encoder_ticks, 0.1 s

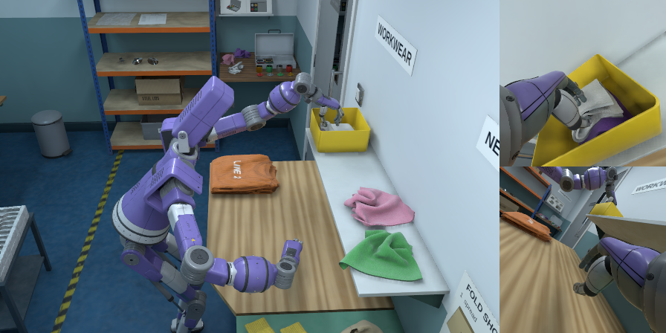R joints 72 75 -60 86 -22 59 84, 484 -284 942, 20 54 -82, 28 77 57, 34, tips 15 23 124, 21 71 125, 4 71 125, -13 71 122. L joints 123 18 -40 58 40 -94 21, 694 170 1254, 15 0 -99, -99 0 -15, 32, tips 14 -23 124, 21 -71 125, 4 -70 125, -13 -70 121. Torso joints 417. Base. Camera 267 -1461 2141, 4 83 -56, 100 -4 1
2871,2906,1370,3026,1794,2717,3003,34,15,23,124,21,71,125,4,71,125,-13,71,122,3452,2248,1596,2705,2499,976,2284,32,14,-23,124,21,-71,125,4,-70,125,-13,-70,121,417,0,0,2048

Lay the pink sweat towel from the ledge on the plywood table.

2871,2906,1370,3026,1794,2717,3003,34,15,22,124,21,72,125,5,72,125,-12,71,122,3466,2236,1594,2670,2502,975,2271,31,15,-24,124,21,-70,125,3,-70,125,-13,-70,121,417,0,0,2048
